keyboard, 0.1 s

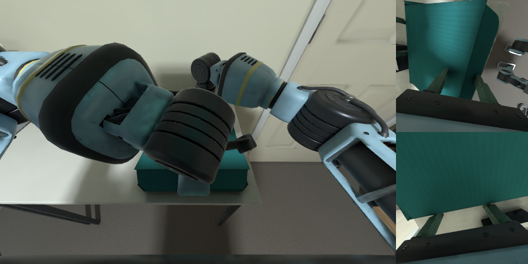R 26 377 399, 0 100 0, -100 0 0, 92. L -7 300 147, -1 95 31, 0 31 -95, 63. Base. Head 0 49. Camera 422, 0 75 66, 100 0 0

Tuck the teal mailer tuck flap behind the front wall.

L> w2 x1
